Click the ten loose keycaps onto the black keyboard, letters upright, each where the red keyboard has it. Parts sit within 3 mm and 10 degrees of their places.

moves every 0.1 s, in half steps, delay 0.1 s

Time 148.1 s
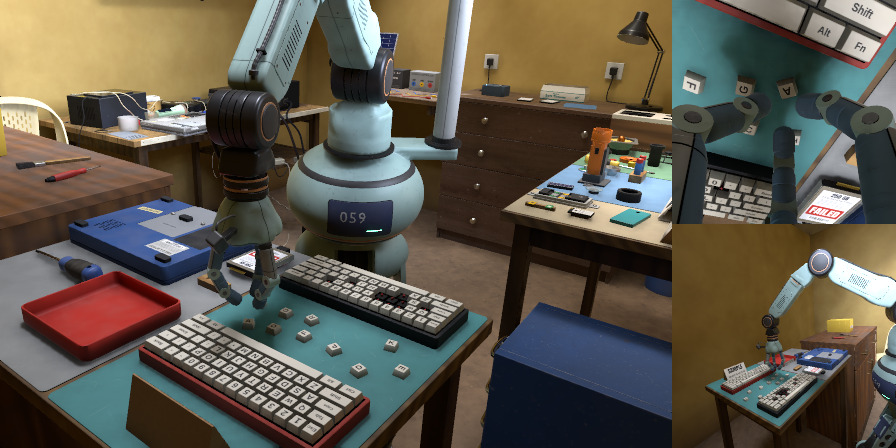C521 R471600432500600499430501572022t500480647i516509646m484509646e494482495

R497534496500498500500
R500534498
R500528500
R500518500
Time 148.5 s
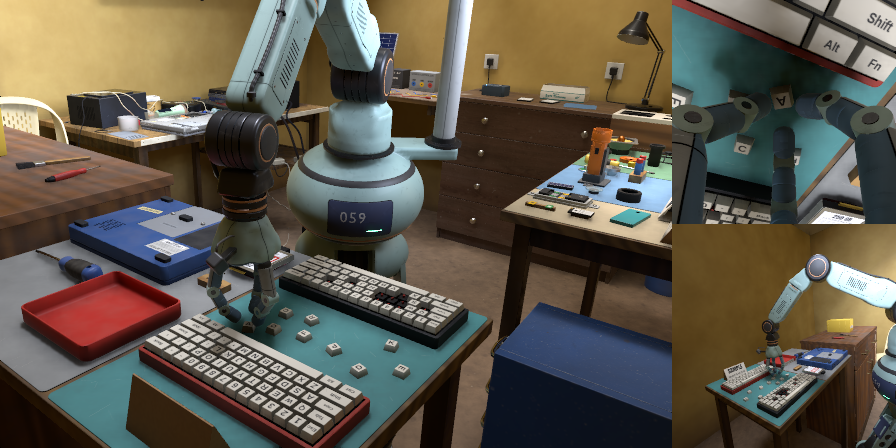C521 R471607432500600499430501571022t500480647i516509646m484509646e493486493

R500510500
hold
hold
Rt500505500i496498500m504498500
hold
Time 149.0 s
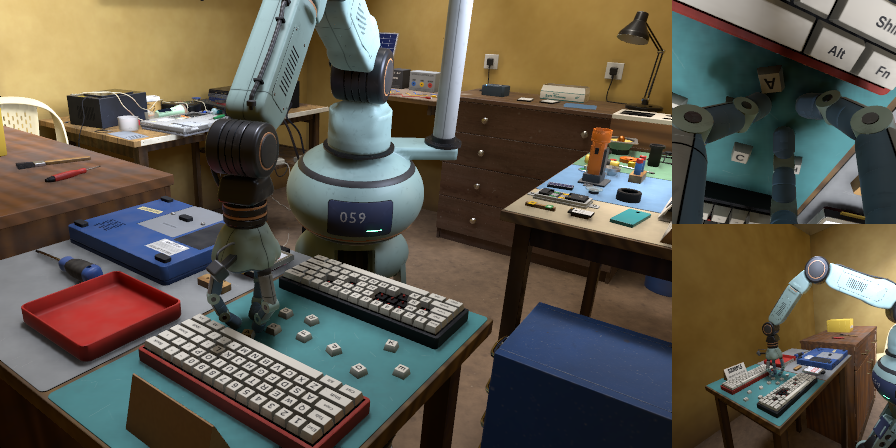C521 R471608432500600499430501571022t500480647i516509646m484509646e493487492

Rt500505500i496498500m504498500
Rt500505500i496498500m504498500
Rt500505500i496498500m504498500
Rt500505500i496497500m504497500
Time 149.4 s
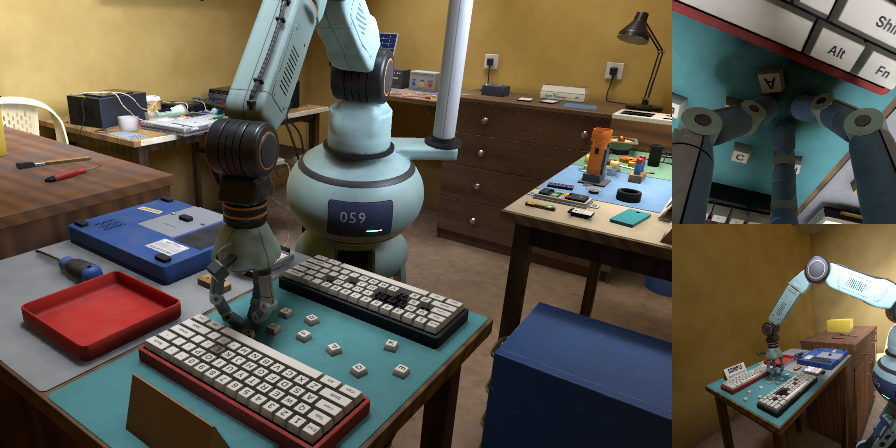C521 R471608432500600499430501571010t500487647i512507647m488507647e493487492

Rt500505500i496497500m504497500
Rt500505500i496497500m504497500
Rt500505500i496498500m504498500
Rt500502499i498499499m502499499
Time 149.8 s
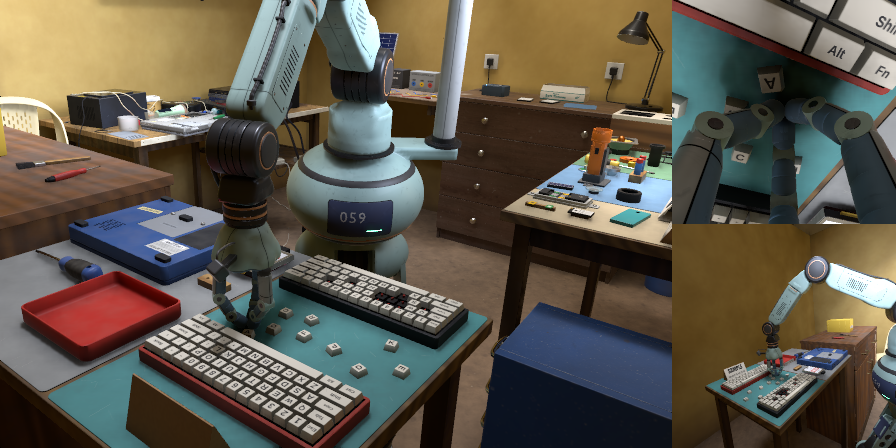C521 R471608432500600499430501571001t500493647i508504647m492504647e493487492

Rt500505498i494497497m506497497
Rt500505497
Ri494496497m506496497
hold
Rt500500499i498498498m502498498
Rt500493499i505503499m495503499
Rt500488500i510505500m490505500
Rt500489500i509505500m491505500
